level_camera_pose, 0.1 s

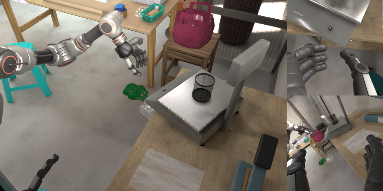R -204 644 308, 70 16 69, 59 41 -69, 126, tips 0 -75 145, 23 74 147, 0 74 147, -23 74 147. L -18 716 879, 52 82 -24, -42 0 -91, 26, tips 0 20 151, 23 -24 133, 0 -24 133, -23 -24 133. Camera 1786, 0 71 70, 100 0 0
R449661327570516569559541431126t500500500i500500500m500500500r500500500 L496679470552582476458500409026t500500500i500500500m500500500r500500500

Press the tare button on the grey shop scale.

L496679470552582476458500409123t500550496i500450514m500451514r500450514
